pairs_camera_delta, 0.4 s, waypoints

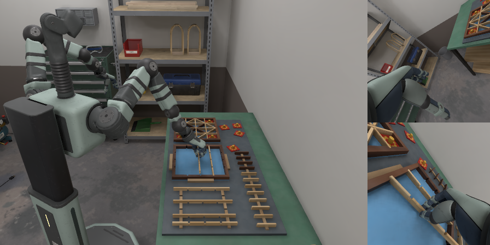R 76 164 1330, 0 89 45, 100 0 -1, 1, tips 13 32 105, 20 45 106, 6 46 105, -8 36 47. L -420 -189 1536, -1 88 48, -49 42 -77, 81, tips 13 10 103, 18 -89 104, 3 -89 105, -11 -90 102. Base. Camera 834, 1 -88 -48

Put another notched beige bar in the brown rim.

R: position x=+0 y=+3 z=+1 rotation rx=+0.0 ry=-0.5 rz=-0.2 grip=-1 thumb thumb_x=+2 thumb_y=+15 thumb_z=-5 index index_x=-2 index_y=-10 index_z=-4 middle middle_x=-1 middle_y=-6 middle_z=-3 ring ring_x=+0 ring_y=+0 ring_z=+0 | L: position x=+0 y=+0 z=+0 | base forward=+0 left=+0 turn_left=+0.0
